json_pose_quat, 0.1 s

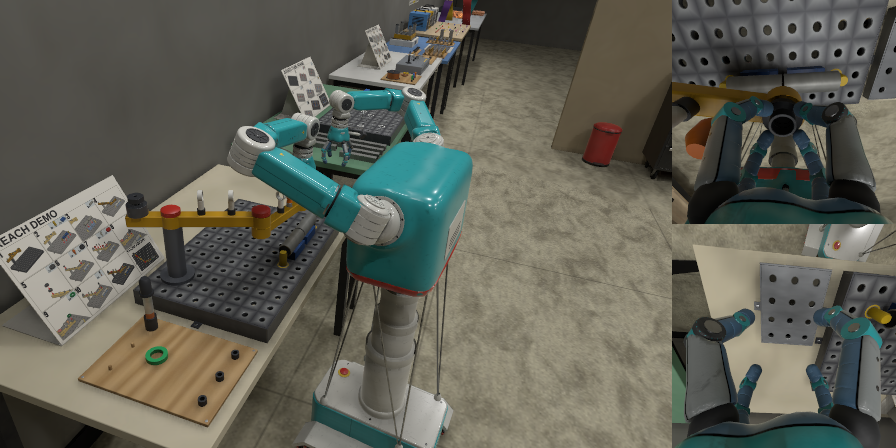R 395 -315 179, 0 1 -100, 54 84 1, 80, tips 0 -47 123, 47 0 123, 0 47 123, -47 0 123. L 360 24 192, 3 -1 -100, 76 -65 2, 35, tips 0 23 124, 24 0 123, 0 -25 123, -23 0 123. Base. Camera -276 1207 868, 34 -79 -50, -90 -43 7
{"right": {"position": [0.395, -0.315, 0.179], "rotation": [0.001, 0.282, 0.959, 0.003], "gripper": 0.080, "thumb": [0.000, -0.047, 0.123], "index": [0.047, 0.000, 0.123], "middle": [0.000, 0.047, 0.123], "ring": [-0.047, 0.000, 0.123]}, "left": {"position": [0.360, 0.024, 0.192], "rotation": [0.008, 0.910, 0.415, 0.012], "gripper": 0.035, "thumb": [0.000, 0.023, 0.124], "index": [0.024, 0.000, 0.123], "middle": [0.000, -0.025, 0.123], "ring": [-0.023, 0.000, 0.123]}, "base": [0.000, 0.000, 0.000]}

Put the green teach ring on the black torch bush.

{"left": {"position": [0.360, 0.023, 0.192], "gripper": 0.040, "thumb": [0.000, 0.027, 0.123], "index": [0.026, 0.000, 0.123], "middle": [0.000, -0.026, 0.123], "ring": [-0.027, 0.000, 0.123]}}
